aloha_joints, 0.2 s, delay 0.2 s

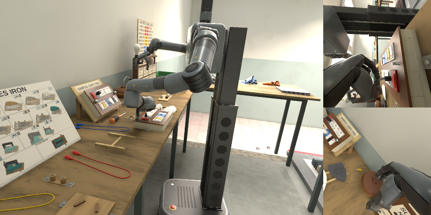R joints -34 71 29 129 70 -59 11, 441 -432 252, 0 0 -100, 98 17 0, 71, tips 16 3 124, 28 91 125, 6 91 125, -13 40 66. L joints 8 64 -37 114 128 -66 -150, 343 113 88, 24 -76 -61, 85 46 -24, 0, tips 17 -35 107, 24 -51 109, 6 -44 68, -13 -41 60. Torso joints 760. Base. Camera 233 1245 463, 2 -95 -30, -100 -4 6
[0.143, 1.117, -0.651, 1.981, 2.231, -1.160, -2.611, 0.00, 0.017, -0.035, 0.107, 0.024, -0.051, 0.109, 0.006, -0.044, 0.068, -0.013, -0.041, 0.060, -0.586, 1.231, 0.498, 2.260, 1.222, -1.028, 0.195, 0.74, 0.016, 0.003, 0.124, 0.028, 0.091, 0.125, 0.006, 0.091, 0.125, -0.013, 0.040, 0.066, 0.760, 0.000, 0.000, 0.000]

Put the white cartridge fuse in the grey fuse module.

[0.144, 1.111, -0.654, 1.973, 2.231, -1.163, -2.613, 0.00, 0.018, -0.037, 0.107, 0.024, -0.048, 0.108, 0.006, -0.044, 0.068, -0.014, -0.041, 0.060, -0.586, 1.231, 0.497, 2.260, 1.222, -1.028, 0.195, 0.74, 0.017, 0.003, 0.124, 0.027, 0.091, 0.125, 0.006, 0.091, 0.125, -0.013, 0.040, 0.066, 0.760, 0.000, 0.000, 0.000]
